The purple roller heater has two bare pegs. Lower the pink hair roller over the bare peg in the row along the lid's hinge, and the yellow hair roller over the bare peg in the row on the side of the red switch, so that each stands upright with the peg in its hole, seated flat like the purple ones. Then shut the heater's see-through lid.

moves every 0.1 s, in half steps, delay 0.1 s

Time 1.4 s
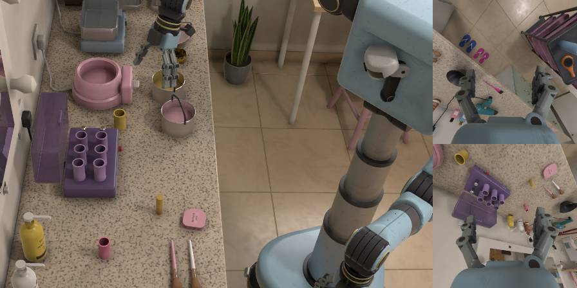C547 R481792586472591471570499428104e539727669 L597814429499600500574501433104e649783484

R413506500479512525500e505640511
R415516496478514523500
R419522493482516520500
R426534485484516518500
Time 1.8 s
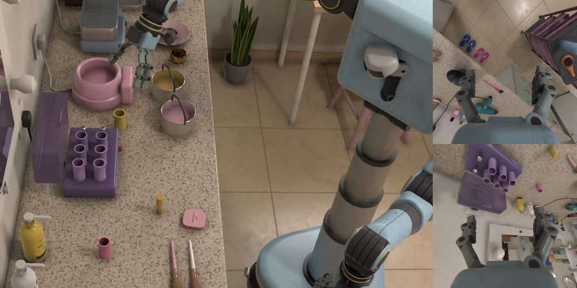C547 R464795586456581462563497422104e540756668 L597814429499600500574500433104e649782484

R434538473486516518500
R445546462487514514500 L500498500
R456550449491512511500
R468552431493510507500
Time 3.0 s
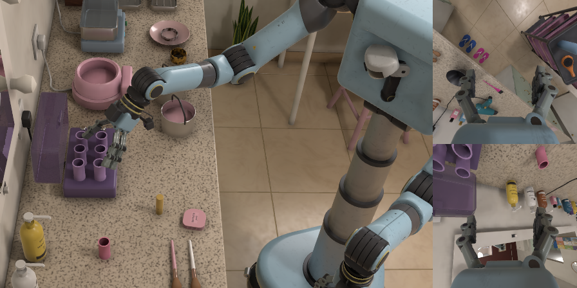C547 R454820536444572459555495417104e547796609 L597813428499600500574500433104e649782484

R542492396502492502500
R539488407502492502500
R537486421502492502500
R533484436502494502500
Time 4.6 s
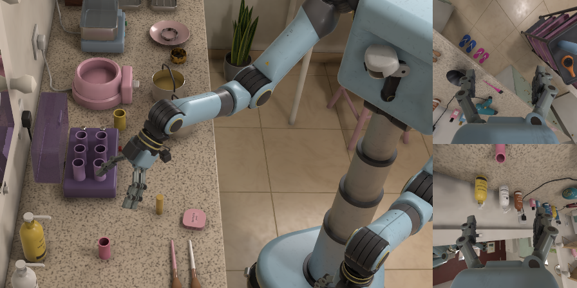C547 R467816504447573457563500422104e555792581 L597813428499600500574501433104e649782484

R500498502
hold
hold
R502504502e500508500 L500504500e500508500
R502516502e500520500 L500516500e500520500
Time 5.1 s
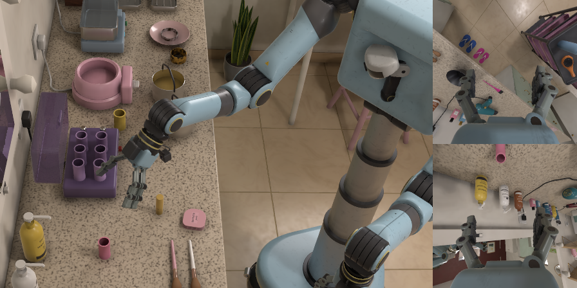C547 R467816504447573457563500422104e555793581 L597814428499600500574501433104e649783484

R500532500e500534500 L502532502e500534500
R500544500e500542500 L500544500e500544500
R500554500e500548502 L500554500e502548502
R500552500e500546502 L500552500e500548502
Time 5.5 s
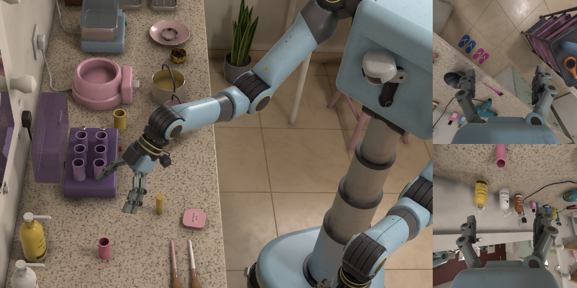C547 R468824504447573457563500422104e555801581 L597822428499600500574501433104e649791484

R502544502e500544500 L502544502e500546500
R502538502e500542500 L502538502e500544500
R500538502e498542500 L502538502e500542500
R500538500e498542500 L500538500e498542498
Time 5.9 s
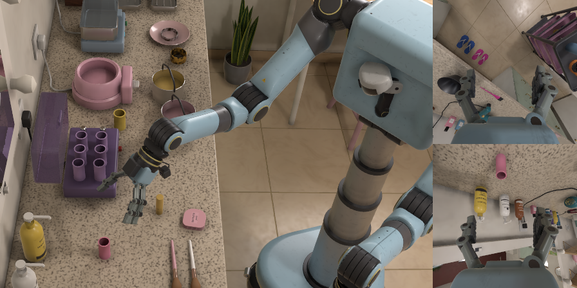C547 R468834504447573457563500422104e555810581 L597831428499600500574501433104e649801484

R500540500e498544500 L500542500e498544498
R502540500e498544500 L500542500e498544498
R500538502e498544500 L500542500e498544498
R500530502e498542498 L500534500e498540496
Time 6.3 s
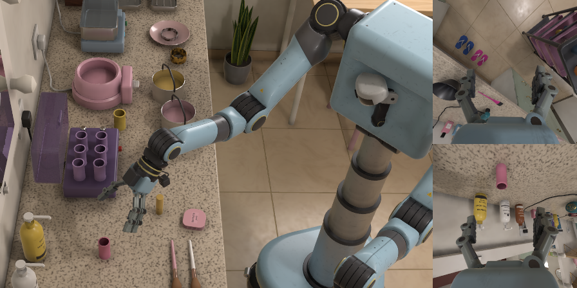C547 R468843504447573457563500422104e555820581 L597841428499600500574501433104e649810484

R500516500e496532498 L500522500e498532496
L500506500500500500500
hold
hold
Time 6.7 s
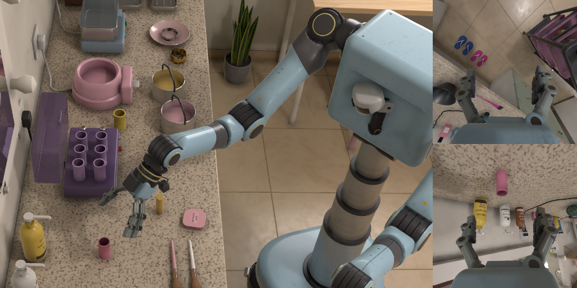C547 R468846504447573457563500422104e554824581 L597845428499600500574501433104e648814483

hold
hold
R496518500500500500460
R490534499500500500460
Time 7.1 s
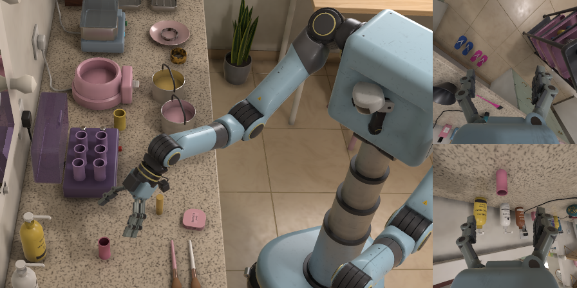C547 R467846504447573457563500422104e554824581 L597844428499600500574501433104e648814483

R483550496500498500460
R481556492500498500466
R481556492
R485548490
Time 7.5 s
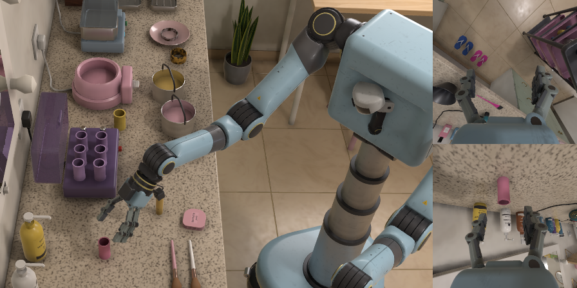C547 R464858503448574457564500423058e553822579 L597844428499600500574500433104e648814483

R486540487
R489536489
R489528491
R493522493
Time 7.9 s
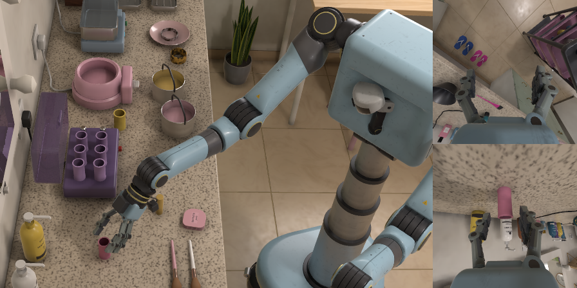C547 R461866501448574457564500423058e551817576 L597844428499600500574500433104e648814483

R498510496
R500504498
hold
hold
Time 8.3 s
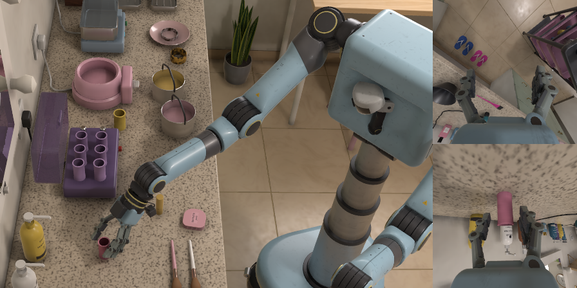C547 R460869500448573457564500423058e550816575 L597844428499600500574501433104e648814483

R502498502
hold
R500498502500500500460
R500498500
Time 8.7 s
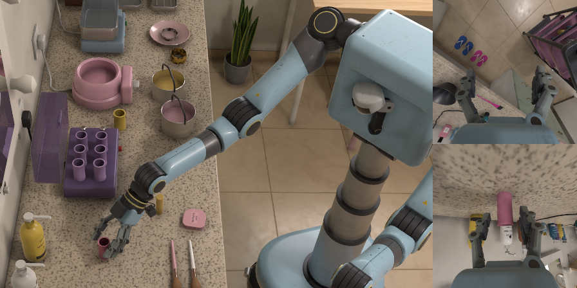C547 R460869500448573457564500423058e550816575 L597844428499600500574501433104e648814483

hold
hold
hold
hold
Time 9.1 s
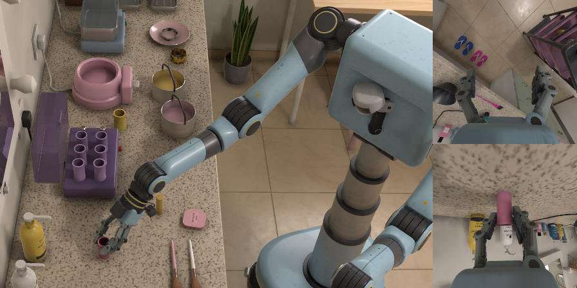C547 R460869500448573457564500423031e550816575 L597844428499600500574501433104e648814483

hold
hold
R500490500
R500476502
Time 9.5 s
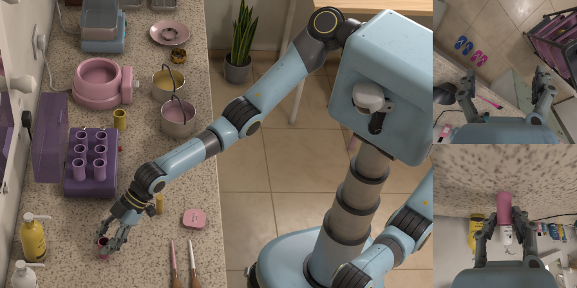C547 R460869500448573457564500423030e550816575 L597844428499600500574501433104e648814483

R498458514500504500500
R494444535500508500500
R487440560500510500500
R481442581500514500500
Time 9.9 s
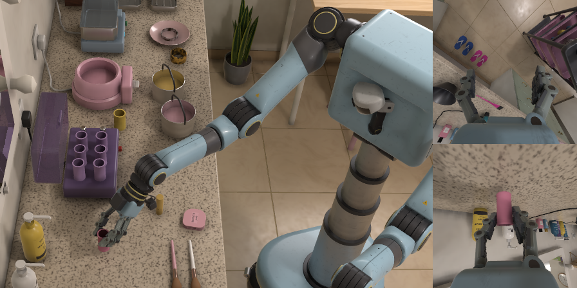C547 R459859505446573459561500421030e550820581 L597845428499600500574501433104e648814483

R478444589500516500500
R477444593500518500500
R477448595500518500500
R475454600502518500500
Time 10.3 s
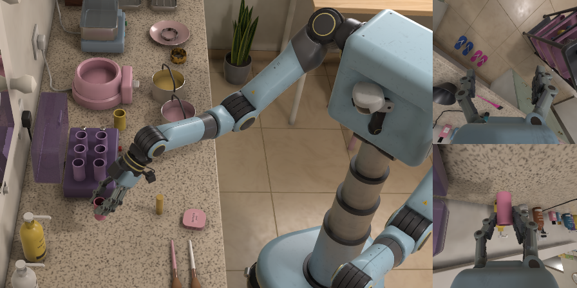C547 R454847523441573465551500414030e547824593 L597844428499600500574501433104e648814483

R474462602502520500500
R474468606500520500500
R474476608500520500500
R475486610500520500500
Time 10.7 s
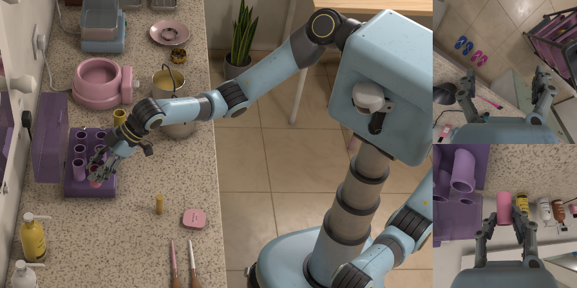C547 R449839545437573473539500408030e543823609 L597844428499600500574501433104e648814483

R475494610500522500500
R475498610502522498500
R474500608502522498500
R474500608500520500500
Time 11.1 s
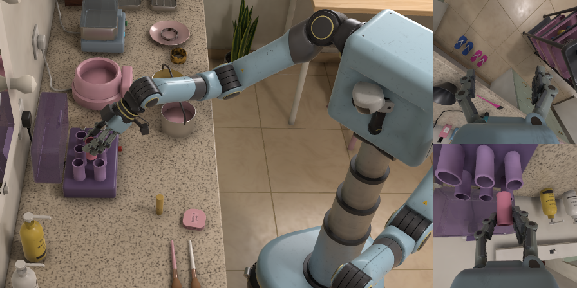C547 R443837568434573484524500403030e540820625 L597844428499600500574501433104e648814483

R476500606500520500500
R476500602500520500500
R480500585502516500500
R487500562502512500500
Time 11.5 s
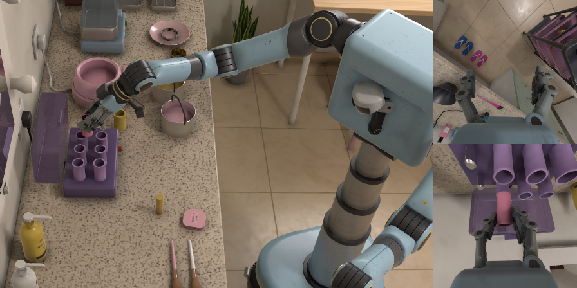C547 R438837590432573493510500400030e539814640 L597844428499600500574501433104e648814483

R492498537500508500500
R498498518
R499498508
hold
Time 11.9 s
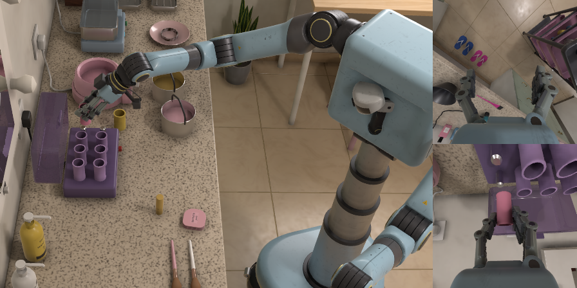C547 R437837596432573496505500400030e539812643 L597844428499600500574501433104e648814483

hold
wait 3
R502500498
hold
hold
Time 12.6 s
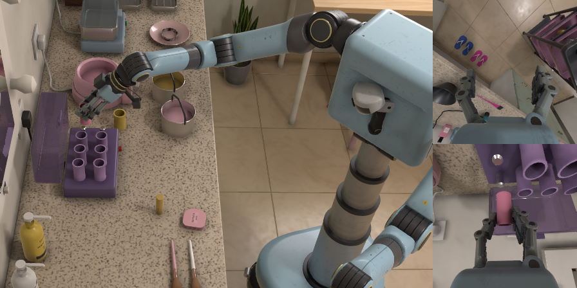C547 R437837597432573497505500400030e539812644 L597844428499600500574501433104e648814483

hold
R496504502
R491512505
R489522505
R488530503
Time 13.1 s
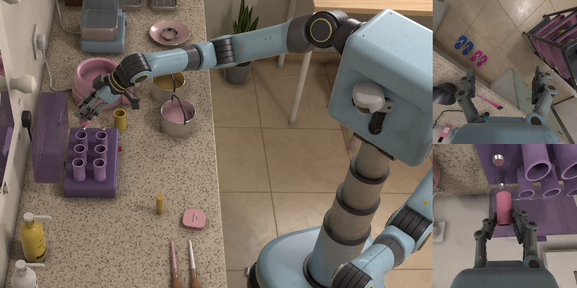C547 R435840597432573496505500400030e539813642 L597844428499600500574501433104e648814483

R492538503
R498540500
R502544500
R502552504
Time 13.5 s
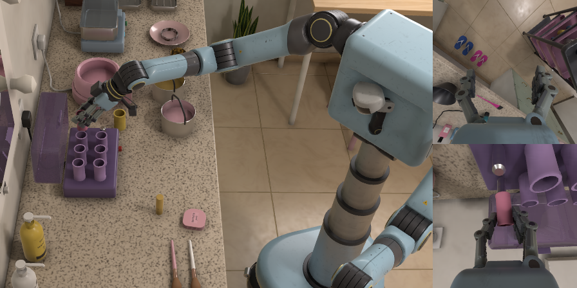C547 R434845597430571496506501400030e540816640 L598844428499600500574501433104e648814483

R502562504
R494544501
R502514502 L502498500
R504506502
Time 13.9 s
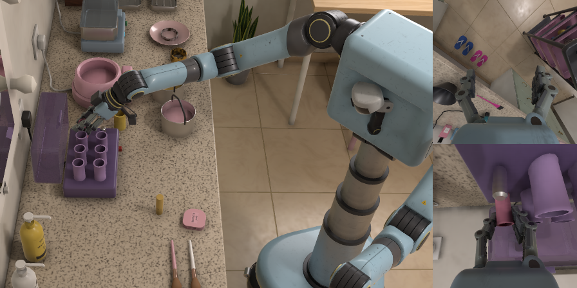C547 R434855598432573497505500400027e541818639 L597844428500600500574500433104e648814483

L500500502
L498500502
R502508500
hold
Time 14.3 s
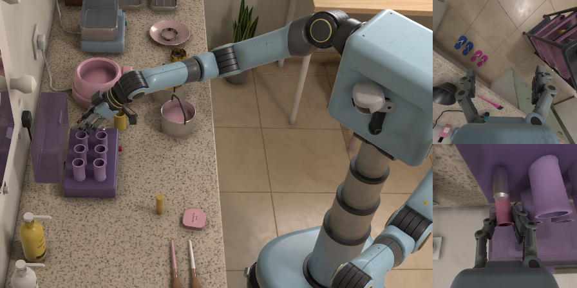C547 R434855598431573496505500400027e541818639 L597844428499600500574501433104e648814484

R502506500500500500512
R502502500
R502498500
R500490500
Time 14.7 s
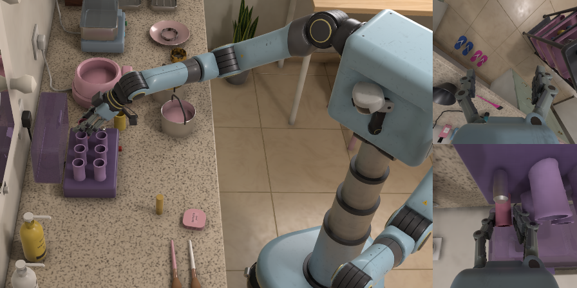C547 R434856598432573496505500400039e542819639 L597845428499600500574500433104e648814483

R500490500
R500482500
R500470500
R500454502
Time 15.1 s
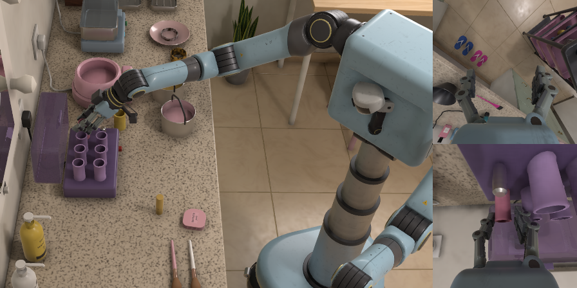C547 R434851597431573496505500400039e541817640 L597845428499600500574500433104e648814484

R502444504500498498500
R511450509504490496500
R518464516507480491500
R523486522509472489500
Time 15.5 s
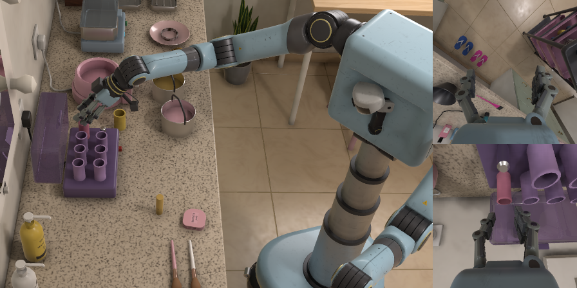C547 R436842599434575494512502401039e539812646 L597845428499600500574501433104e648814483

R527500523509468487500
R529510525508466485500
R529510525508466485500
R527510525509468487500
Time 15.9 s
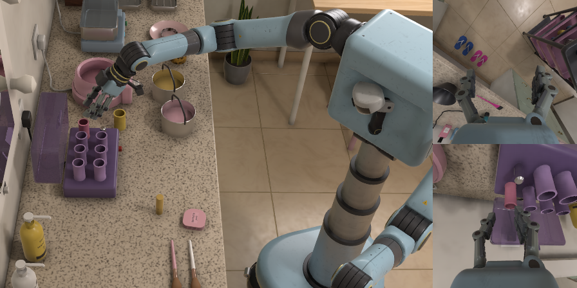C547 R441842604444582484536506407039e539804656 L597845428499600500574501433104e648814483

R529510525509468487500
R529510525511466487500
R529508525511466487500
R527508525508466485500
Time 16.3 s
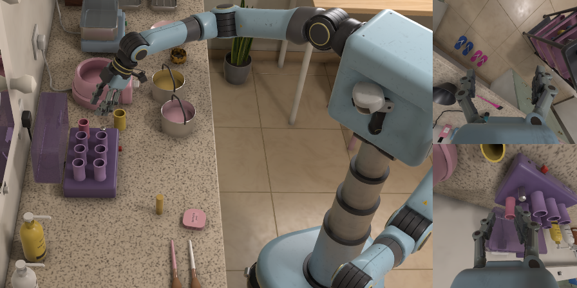C547 R447844609457588479558509419039e540796663 L597845428499600500574501433104e648814483

R527508525508468485500
R529510525509468487500
R529510525509468487500
R529508525509466487500
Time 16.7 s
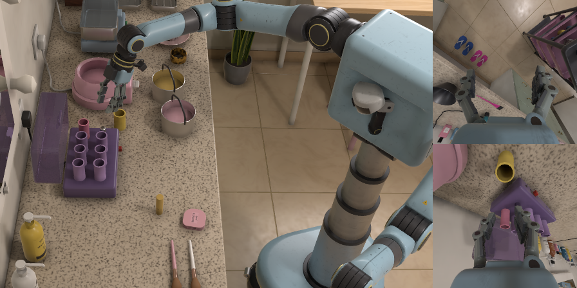C547 R453846614472593476576506436039e540792665 L597845428499600500574501433104e648814483

R529508527511466487500
R527508525511468487500
R525506523509472487500
R522506518507478489500
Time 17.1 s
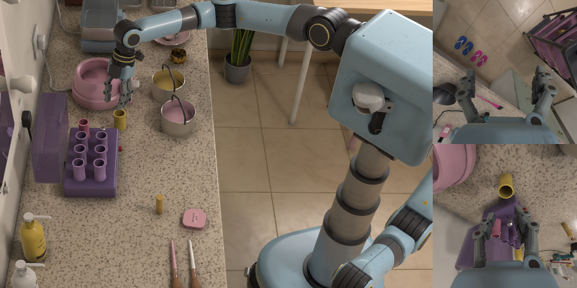C547 R459848619487596477590502456039e539792664 L597845428499600500574501433104e648814483

R518504514505482493500
R509502509504490498500
R505500505502496498500
hold
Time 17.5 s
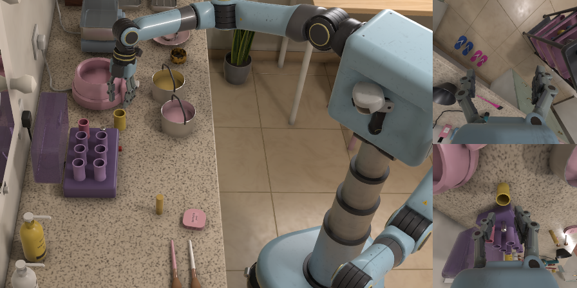C547 R461849622492597479593500464039e539792664 L597845428499600500574501433104e648814484

hold
R500506502500500500525
R500512504
R501520506
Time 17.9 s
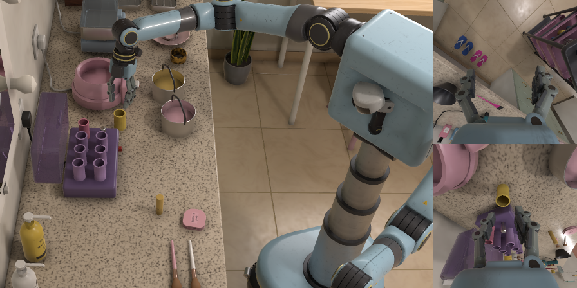C547 R461850622492597479593499464049e539793664 L597845428499600500574501433104e648814484

R501526508
R501540506502500502500
R498550504
R498552500
